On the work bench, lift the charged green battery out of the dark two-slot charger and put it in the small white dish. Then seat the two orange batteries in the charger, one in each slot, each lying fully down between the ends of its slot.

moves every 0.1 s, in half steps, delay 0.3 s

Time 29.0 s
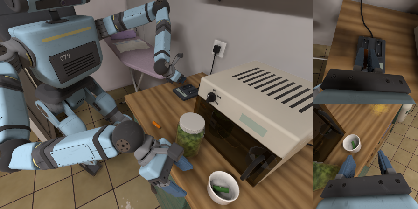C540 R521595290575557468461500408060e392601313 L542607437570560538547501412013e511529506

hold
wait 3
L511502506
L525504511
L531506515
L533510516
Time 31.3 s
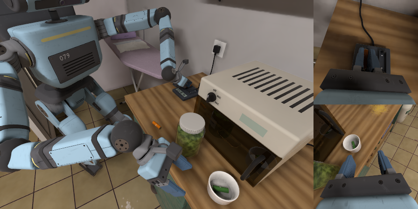C540 R520594290576557468461500408060e392601313 L552617442572558539548499412013e513540510

L501512502
L501508502499500503500
L501504502
L501498502
L503488501
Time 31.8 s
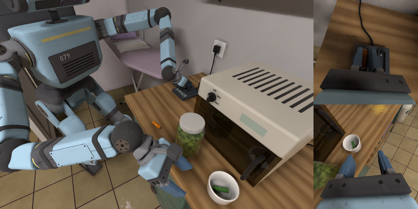C540 R521594290576557468461500408060e392601313 L552617442571559538547500412020e513539510

L504480498
L506482489
L507492481
L507508486
L504520494
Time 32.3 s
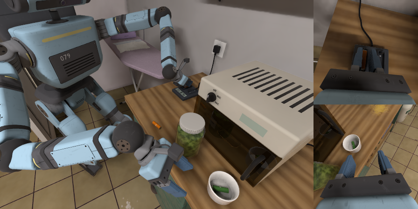C540 R521595290575557468461500408060e392601313 L552615442571559538547500412019e513538511

L502524499
L500530500
hold
L502530504
hold
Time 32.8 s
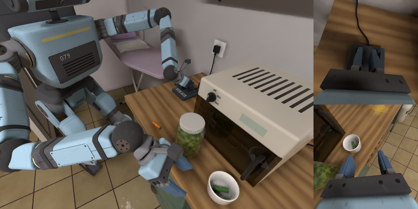C540 R521594290576557468461500408060e392601313 L554615439571559538548500412019e513540508

hold
L504516505
L504502505e499490507
L502484499
L492468488499504503500
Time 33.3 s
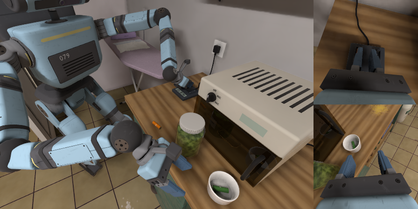C540 R520594290576557468461500408060e392601313 L553615438571558539547500412019e513540507

L474466461499516507500
L459478435501528511500
L451492417501542513500e493488470
L447500408502554514506e492486473
L443500405501558511500e493488475
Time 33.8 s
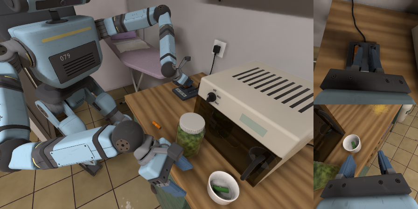C540 R521594290575557468461500408060e392601313 L550610433572562532540502408019e512536507

L442500406501558506512e494496472
L440502407502554510500e492500464
L440504407505548515505e491500460
L438504407512544525500e488502455
L435504411518542534506
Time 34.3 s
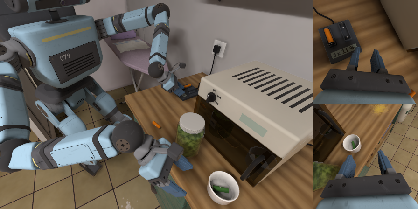C540 R521594290575557468461500408060e392601313 L534609408572569497490506401031e510533499

L433506412519542537500
L434508414517544538500
L438508416513546538500
L443510423510544533500
L455512439505530522500
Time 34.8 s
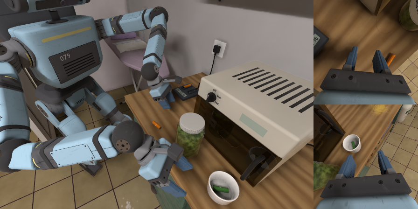C540 R521595290575557468461500408060e392601313 L516611382545588482448509415042e507536486

L468514455501516513500
L484514474501508506500
L495514489
hold
L500502500
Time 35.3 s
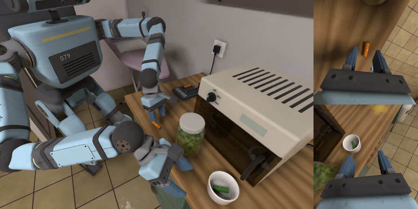C540 R521595290575557468461500408060e392601313 L504614365518596479425500434042e503546473

hold
hold
R500500500
hold
hold
L505512498500500500490
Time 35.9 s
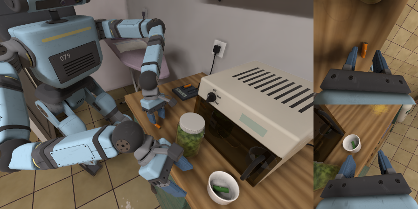C540 R521595290575557468461500408060e392601313 L504615365518596479425500434042e503547471

L508524494500500500485
L506534495
L504538498500498500500
L500532500
L500524500
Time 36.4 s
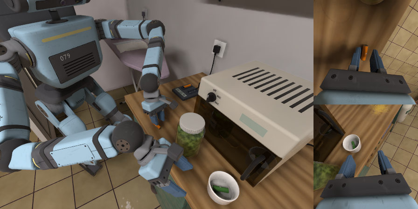C540 R521595290575557468461500408060e392601313 L505618364518596479425500434027e502549470

L500514500
hold
hold
L500500500500500500473
hold
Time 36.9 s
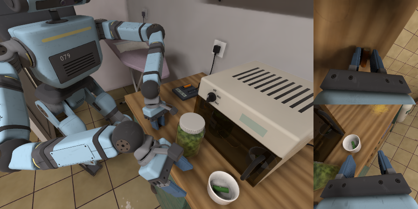C540 R521595290575557468461500408060e392601313 L505625364518596480426500433027e502553469

hold
hold
hold
hold
L500488500
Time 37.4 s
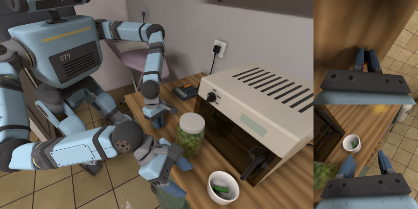C540 R521595290575557468461500408060e392601313 L505625364518596480426500433013e502553469

L501476502499502498500e501480502
L514470516497506497500e510472522
L528468531492516493500e522474549
L547470549485532482500
L558476559479548472500
L562478564478556466500
